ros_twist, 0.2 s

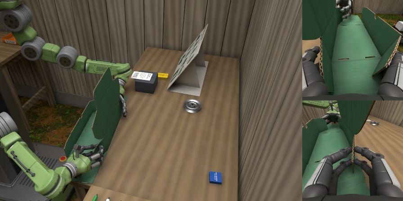R 607 -203 826, 26 92 -30, 97 -25 7, 2, tips 18 -7 146, 18 11 147, -18 11 146, -18 -7 145. L 556 71 806, -6 -90 -42, -100 7 0, 126, tips 18 91 135, 18 -84 139, -18 -80 141, -18 83 140. Base. Camera 973 -842 1640, -17 77 -61, 98 21 0

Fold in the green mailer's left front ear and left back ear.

right_twist: {linear: {x: -0.001, y: 0.000, z: -0.002}, angular: {x: 0.00, y: 0.00, z: 0.00}}
right_gripper: {position: 0.006}
right_thumb: {thumb_x: 0.000, thumb_y: -0.014, thumb_z: 0.000}
right_index: {index_x: 0.000, index_y: 0.017, index_z: -0.001}
right_middle: {middle_x: 0.000, middle_y: 0.021, middle_z: -0.001}
right_ring: {ring_x: 0.000, ring_y: -0.009, ring_z: 0.000}
left_twist: {linear: {x: 0.000, y: 0.000, z: 0.000}, angular: {x: 0.00, y: 0.00, z: 0.00}}
left_gripper: {position: 0.126}
left_thumb: {thumb_x: 0.000, thumb_y: -0.006, thumb_z: 0.005}
left_index: {index_x: 0.000, index_y: 0.006, index_z: 0.004}
left_middle: {middle_x: 0.000, middle_y: 0.008, middle_z: 0.006}
left_ring: {ring_x: 0.000, ring_y: -0.008, ring_z: 0.004}
cmd_vel: {linear: {x: 0.000, y: 0.000}, angular: {z: 0.00}}
